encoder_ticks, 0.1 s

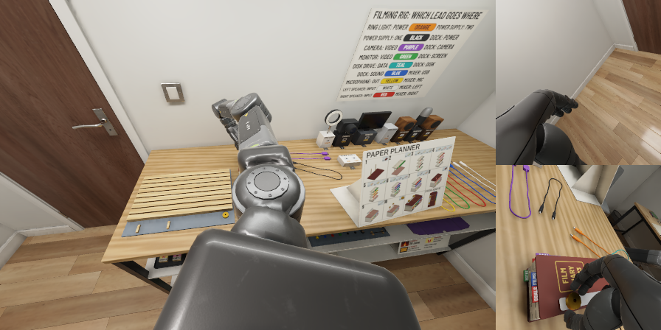R joints 84 77 -120 36 -73 104 -21, 186 -726 89, 0 1 -100, -91 42 0, 29, tips 15 25 124, 24 69 126, 7 69 125, -10 41 62, -21 39 57. L joints 29 119 20 117 120 -86 33, 271 339 515, 0 0 -100, -100 0 0, 96, tips 15 12 123, 21 -106 124, 4 -106 125, -13 -107 122, -28 -104 102. Torso joints 346. Base. Head -77 44. Camera 13 -82 622, 15 -70 -69, -97 -22 1
3004,2920,683,2452,1219,3226,1815,29,15,25,124,24,69,126,7,69,125,-10,41,62,-21,39,57,2381,3405,2276,3376,3416,1072,2421,96,15,12,123,21,-106,124,4,-106,125,-13,-107,122,-28,-104,102,346,0,0,2048,1171,2546

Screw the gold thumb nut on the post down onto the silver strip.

3105,3009,686,2681,1010,3193,1727,29,15,25,124,23,68,125,7,68,126,-10,41,64,-21,39,59,2382,3404,2276,3376,3416,1071,2421,96,15,12,123,21,-106,124,4,-106,125,-13,-107,122,-28,-104,102,346,0,0,2048,1171,2546
